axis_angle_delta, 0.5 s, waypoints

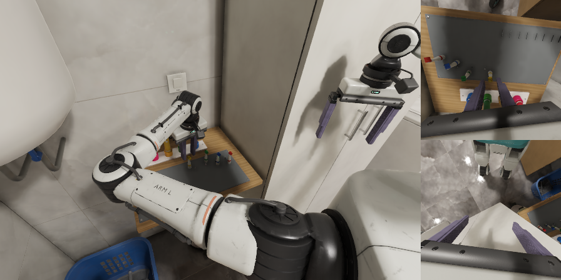R 440 7 270, 0 0 -100, 0 100 0, 128. L 458 510 80, 11 13 -99, -76 65 0, 34. Base. Camera -83 301 631, 75 16 -64, 21 -98 0

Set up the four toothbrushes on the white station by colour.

right position: 0.0 0.0 0.0
left position: 0.1 0.1 -5.7; rotation: 0.04 -1.00 0.08 0.1
base: 0.0 0.0 0.0
